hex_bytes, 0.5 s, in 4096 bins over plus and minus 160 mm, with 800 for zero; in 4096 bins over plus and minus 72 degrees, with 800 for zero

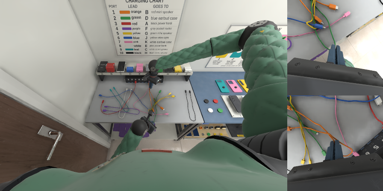R 61 670 567, -8 99 -9, -79 0 62, 3. L 63 710 258, 42 81 42, 70 1 -71, 2. Base. Head -9 54. Camera 1550, 0 82 58, 100 0 0

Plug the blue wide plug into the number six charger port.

8047F953D8117D875AFFF800800800800800800FF6800800800800800
